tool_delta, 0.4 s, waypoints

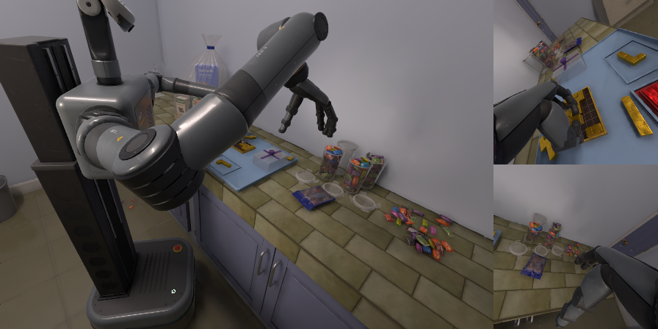R 169 226 548, 1 100 0, 98 -1 18, 96, tips 17 -11 123, 29 104 124, 6 105 125, -18 105 121. L -20 531 1108, 0 100 0, -81 -1 59, 4, tips 17 -31 108, 25 -58 110, 6 -45 63, -14 -43 57. Base. Camera 1345, 4 54 84, 100 -8 0

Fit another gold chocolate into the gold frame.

R500500500t500500501i500500500m500499500r500500500 L499500505500500500496t501491496i499508496m500500500r500500500 B500500500
